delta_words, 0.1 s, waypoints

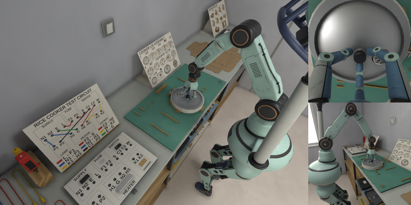R 276 903 889, -3 100 -2, -59 0 81, 35, tips 0 -25 147, 22 13 147, -22 12 147. Base. Camera 967, 3 74 67, 100 -4 0

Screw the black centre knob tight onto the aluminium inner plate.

R right 0 ccw 15 close 1t500500500i500500500m500500500 B500500500
